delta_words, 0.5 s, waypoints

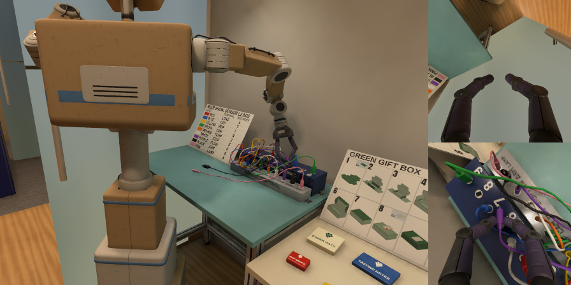R 350 397 1077, 20 91 -36, -98 21 -3, 8, tips 0 -12 146, 0 12 147. L -463 222 1188, -9 94 33, -97 -1 -24, 20, tips 0 18 146, 0 -18 147. Base. Camera 1352, 1 29 96, 100 -3 0

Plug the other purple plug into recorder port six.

R up 8 tipaway 19 cw 12 tipleft 2 close 8t500510495i500485493 L right 0 open 1t500501500i500500499 B500500500
